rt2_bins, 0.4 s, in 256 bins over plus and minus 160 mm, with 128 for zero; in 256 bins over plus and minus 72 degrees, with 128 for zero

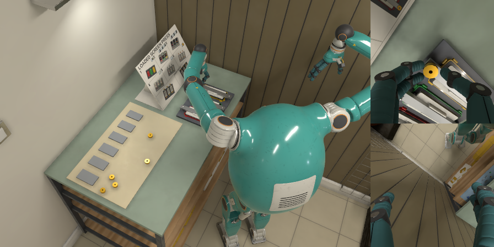R 267 -350 1153, 0 0 -100, 0 100 0, 126, tips 0 -75 146, 12 74 147, -12 74 147. L 634 160 861, 0 0 -100, -2 -100 0, 26, tips 0 22 145, 12 -21 146, -12 -21 146. Base. Camera -711 571 2262, 60 -15 -79, -23 -97 0

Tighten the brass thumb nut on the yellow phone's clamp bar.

0 128 128 128 128 128 128 0 128 128 128 128 128 128 128 128 128 130 129 128 128 128 215 199 128 129 128 128 128 128 128 128 128 128 128 128
